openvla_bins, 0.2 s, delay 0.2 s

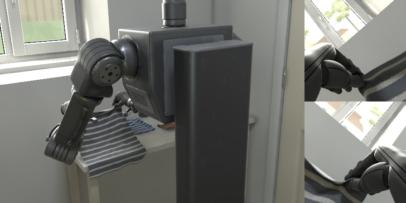R -176 13 1553, -53 40 75, -42 -89 18, 0, tips 13 34 105, 20 41 105, 4 41 106, -11 39 102, -23 40 92. L -356 51 1445, -31 36 88, 27 92 -29, 0, tips 12 -36 105, 18 -44 106, 2 -39 106, -11 -38 102, -24 -40 92. Base. Camera 1420, -3 -96 -29

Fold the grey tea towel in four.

125 128 132 127 128 127 0 128 128 128 128 128 128 128 128 128 128 128 128 128 128 128 125 129 132 127 128 128 0 128 128 128 128 128 128 128 128 128 128 128 128 128 128 128 128 128 128
